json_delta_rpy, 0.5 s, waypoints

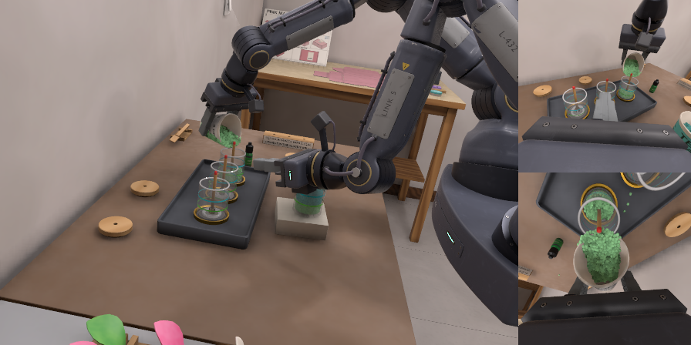R 668 -206 119, 33 -28 -90, 65 76 0, 51. L 532 -15 126, 84 -48 -27, -50 -87 -1, 0. Base. Camera 454 824 462, 9 -92 -39, -98 -14 12

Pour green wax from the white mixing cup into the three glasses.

{"right": {"position": {"x": 5.4, "y": 0.9, "z": 9.2}, "rotation": {"roll": 1.7, "pitch": 2.2, "yaw": 0.0}, "grip": 0.42}, "left": {"position": {"x": -0.3, "y": 0.1, "z": 0.1}}, "base": {"forward": 0.1, "left": -0.1, "turn_left": 0.0}}
